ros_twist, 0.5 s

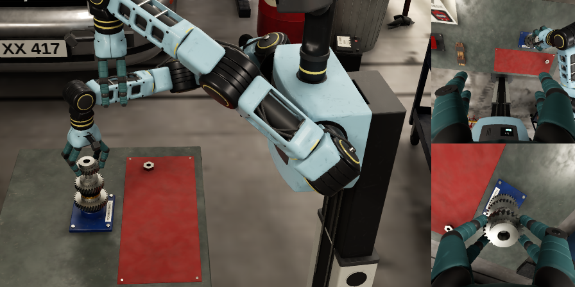R 584 -228 183, 0 0 -100, 91 42 0, 50, tips 19 -32 130, 19 34 131, -19 34 131, -19 -32 131. L 494 -19 557, 0 0 -100, 0 -100 0, 112, tips 19 66 131, 19 -66 131, -19 -66 131, -19 66 131. Base. Camera 483 1188 1278, -14 -79 -59, -99 16 3

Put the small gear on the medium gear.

right_twist: {linear: {x: 0.000, y: 0.001, z: -0.010}, angular: {x: 0.00, y: 0.00, z: 0.00}}
right_gripper: {position: 0.035}
right_thumb: {thumb_x: 0.000, thumb_y: 0.000, thumb_z: 0.000}
right_index: {index_x: 0.000, index_y: 0.000, index_z: 0.000}
right_middle: {middle_x: 0.000, middle_y: 0.000, middle_z: 0.000}
right_ring: {ring_x: 0.000, ring_y: 0.000, ring_z: 0.000}
left_twist: {linear: {x: 0.000, y: 0.000, z: 0.000}, angular: {x: 0.00, y: 0.00, z: 0.00}}
left_gripper: {position: 0.112}
left_thumb: {thumb_x: 0.000, thumb_y: 0.000, thumb_z: 0.000}
left_index: {index_x: 0.000, index_y: 0.000, index_z: 0.000}
left_middle: {middle_x: 0.000, middle_y: 0.000, middle_z: 0.000}
left_ring: {ring_x: 0.000, ring_y: 0.000, ring_z: 0.000}
cmd_vel: {linear: {x: 0.000, y: 0.000}, angular: {z: 0.000}}
